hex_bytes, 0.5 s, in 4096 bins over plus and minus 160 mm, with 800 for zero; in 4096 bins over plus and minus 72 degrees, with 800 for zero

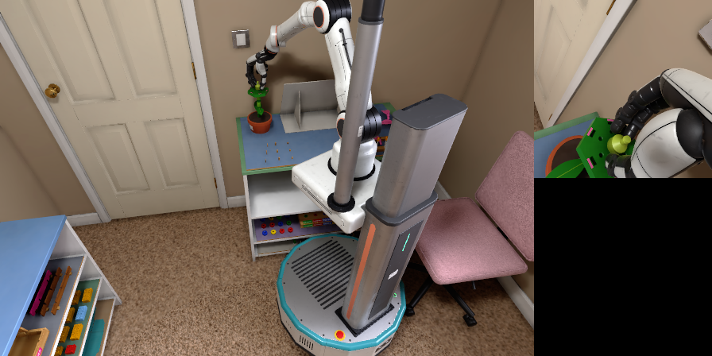R -72 748 1529, 1 100 -1, -69 1 72, 29, tips 21 41 177, 34 92 178, 9 92 178, -14 57 94, -30 56 84. Base. Camera 1766, -2 67 74, 100 4 0

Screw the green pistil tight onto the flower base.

8008018017FE7FC513CA1800800800800800800800800800800800800800800800800800800
